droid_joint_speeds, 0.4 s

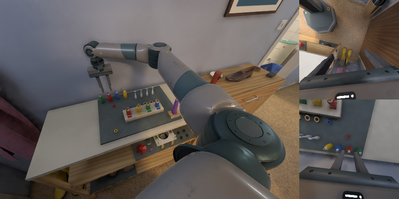R joints 89 33 -89 72 -90 90 -118, 734 -261 117, -1 0 -100, 40 92 0, 39. L joints -17 118 17 113 114 -78 29, 470 480 256, 0 0 -100, 0 100 0, 128. Torso joints 707. Base. Head -44 44. Camera 114 -56 596, 51 -50 -70, -70 -72 0

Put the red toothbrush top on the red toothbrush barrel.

[-0.04, 0.00, -0.01, 0.00, -0.02, -0.04, -0.01, 0.70, 0.00, 0.00, 0.00, 0.00, 0.00, 0.00, 0.00, 0.00, 0.000, 0.000, 0.000, 0.000, 0.00, 0.00]
